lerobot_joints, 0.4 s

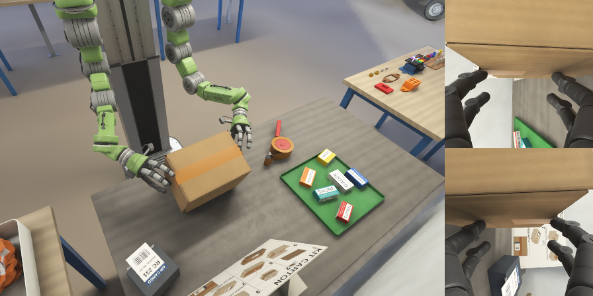R joints 12 -14 55 64 72 -66 -27, 670 -149 175, 79 52 -33, 37 2 93, 88, tips 17 -53 146, 18 51 146, -18 51 146, -18 -51 147. L joints 14 -5 36 80 72 -71 -21, 666 166 174, 79 -51 -33, -38 1 -93, 87, tips 17 52 147, 18 -51 147, -18 -51 146, -18 50 146. Torso joints 653. Base. Camera 1169 -294 910, -55 40 -73, 53 84 7
{"right_j1.pos": 12.0, "right_j2.pos": -14.4, "right_j3.pos": 55.5, "right_j4.pos": 63.9, "right_j5.pos": 72.4, "right_j6.pos": -66.1, "right_j7.pos": -27.0, "right_grip.pos": 70, "right_thumb_x.pos": 17.1, "right_thumb_y.pos": -52.6, "right_thumb_z.pos": 146.1, "right_index_x.pos": 18.4, "right_index_y.pos": 51.0, "right_index_z.pos": 146.4, "right_middle_x.pos": -18.4, "right_middle_y.pos": 50.6, "right_middle_z.pos": 146.4, "right_ring_x.pos": -18.4, "right_ring_y.pos": -50.8, "right_ring_z.pos": 146.5, "left_j1.pos": 14.2, "left_j2.pos": -5.4, "left_j3.pos": 35.5, "left_j4.pos": 80.2, "left_j5.pos": 72.5, "left_j6.pos": -71.4, "left_j7.pos": -20.9, "left_grip.pos": 69, "left_thumb_x.pos": 17.3, "left_thumb_y.pos": 52.5, "left_thumb_z.pos": 146.6, "left_index_x.pos": 18.4, "left_index_y.pos": -50.9, "left_index_z.pos": 146.6, "left_middle_x.pos": -18.4, "left_middle_y.pos": -50.8, "left_middle_z.pos": 146.4, "left_ring_x.pos": -18.4, "left_ring_y.pos": 50.5, "left_ring_z.pos": 146.3, "t1.pos": 653.0, "forward.pos": 0.0, "left.pos": 0.0, "turn_left.pos": 0.0}

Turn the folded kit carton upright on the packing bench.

{"right_j1.pos": 9.8, "right_j2.pos": 0.8, "right_j3.pos": 67.4, "right_j4.pos": 43.5, "right_j5.pos": 66.2, "right_j6.pos": -96.9, "right_j7.pos": 13.2, "right_grip.pos": 67, "right_thumb_x.pos": 19.2, "right_thumb_y.pos": -50.1, "right_thumb_z.pos": 147.1, "right_index_x.pos": 18.4, "right_index_y.pos": 50.8, "right_index_z.pos": 146.2, "right_middle_x.pos": -18.4, "right_middle_y.pos": 50.8, "right_middle_z.pos": 146.4, "right_ring_x.pos": -18.4, "right_ring_y.pos": -51.0, "right_ring_z.pos": 146.2, "left_j1.pos": 11.8, "left_j2.pos": 9.5, "left_j3.pos": 46.9, "left_j4.pos": 61.0, "left_j5.pos": 71.2, "left_j6.pos": -104.9, "left_j7.pos": 18.6, "left_grip.pos": 67, "left_thumb_x.pos": 19.2, "left_thumb_y.pos": 49.5, "left_thumb_z.pos": 146.6, "left_index_x.pos": 18.4, "left_index_y.pos": -50.9, "left_index_z.pos": 146.6, "left_middle_x.pos": -18.4, "left_middle_y.pos": -51.1, "left_middle_z.pos": 146.3, "left_ring_x.pos": -18.4, "left_ring_y.pos": 50.7, "left_ring_z.pos": 146.3, "t1.pos": 653.0, "forward.pos": 0.2, "left.pos": 0.1, "turn_left.pos": 0.0}
